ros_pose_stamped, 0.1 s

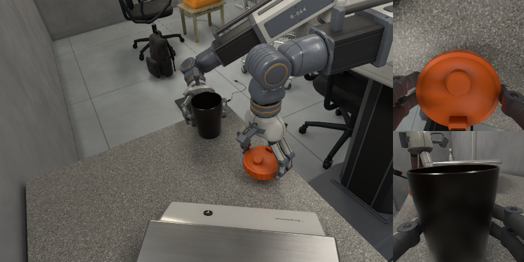R 555 -171 53, 34 94 -6, 94 -35 1, 67, tips 0 -45 145, 12 40 146, -12 39 146. L 535 46 49, 0 0 -100, 21 -98 0, 82, tips 0 51 145, 12 -49 146, -12 -49 146. Camera 859 412 569, -32 -69 -65, -86 50 -11
right_pose: {position: {x: 0.5550, y: -0.1706, z: 0.0526}, orientation: {x: -0.597, y: -0.420, z: -0.562, w: 0.389}}
right_gripper: {position: 0.0671}
right_thumb: {thumb_x: 0.0000, thumb_y: -0.0446, thumb_z: 0.1453}
right_index: {index_x: 0.0115, index_y: 0.0404, index_z: 0.1463}
right_middle: {middle_x: -0.0115, middle_y: 0.0388, middle_z: 0.1463}
left_pose: {position: {x: 0.5350, y: 0.0457, z: 0.0492}, orientation: {x: 0.995, y: 0.104, z: 0.001, w: 0.001}}
left_gripper: {position: 0.0822}
left_thumb: {thumb_x: 0.0000, thumb_y: 0.0507, thumb_z: 0.1452}
left_index: {index_x: 0.0115, index_y: -0.0486, index_z: 0.1464}
left_middle: {middle_x: -0.0115, middle_y: -0.0485, middle_z: 0.1464}

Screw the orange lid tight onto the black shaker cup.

right_pose: {position: {x: 0.5549, y: -0.1707, z: 0.0526}, orientation: {x: -0.597, y: -0.420, z: -0.563, w: 0.389}}
right_gripper: {position: 0.0524}
right_thumb: {thumb_x: 0.0000, thumb_y: -0.0100, thumb_z: 0.1369}
right_index: {index_x: 0.0115, index_y: 0.0124, index_z: 0.1403}
right_middle: {middle_x: -0.0115, middle_y: 0.0108, middle_z: 0.1403}
left_pose: {position: {x: 0.5350, y: 0.0281, z: 0.0927}, orientation: {x: 0.991, y: 0.137, z: 0.000, w: 0.001}}
left_gripper: {position: 0.0675}
left_thumb: {thumb_x: 0.0000, thumb_y: 0.0147, thumb_z: 0.1390}
left_index: {index_x: 0.0115, index_y: -0.0186, index_z: 0.1424}
left_middle: {middle_x: -0.0115, middle_y: -0.0190, middle_z: 0.1425}
